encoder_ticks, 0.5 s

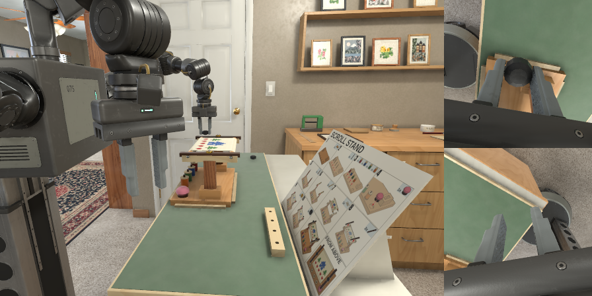R joints 145 56 -130 125 -81 28 25, 400 -400 264, 0 0 -100, -81 -59 0, 31. L joints 127 52 -126 111 -77 18 46, 473 403 193, 1 0 -100, 99 -14 1, 31. Torso joints 713. Base. Camera 493 -740 399, 5 97 -24, 100 -5 -1
3702,2685,572,3473,1122,2363,2328,31,3492,2644,614,3312,1173,2248,2567,31,713,0,0,2048

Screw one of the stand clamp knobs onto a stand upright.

3702,2685,572,3472,1122,2363,2328,31,3512,2495,680,3346,1204,2328,2755,0,713,0,0,2048
